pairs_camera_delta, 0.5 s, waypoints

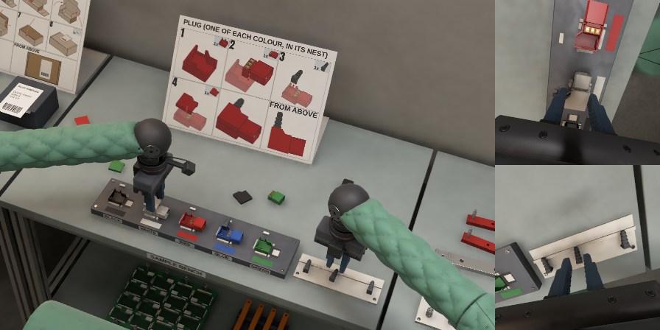R 202 225 1834, -5 68 73, 88 37 -29, 21. L -220 84 1929, -5 68 73, -40 65 -64, 35. Base. Camera 1532, 5 -68 -73

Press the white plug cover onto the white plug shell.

R: position x=+0 y=+0 z=+0 | L: position x=-1 y=+6 z=+7 grip=-12 | base forward=+0 left=+0 turn_left=+0.0
